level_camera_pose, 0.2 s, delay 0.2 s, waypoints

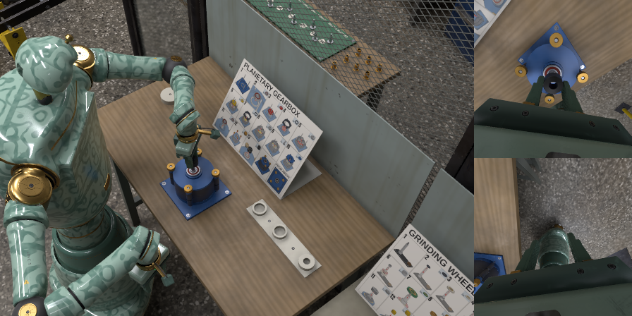R -230 1338 593, 1 100 0, -56 1 -83, 55. L -148 1335 1005, 3 100 0, -28 0 -96, 35. Base. Camera 1511, 0 80 60, 100 0 0
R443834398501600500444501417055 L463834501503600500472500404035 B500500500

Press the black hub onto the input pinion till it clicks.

R442835398501600500444500417055 L463836502503600499472500404024
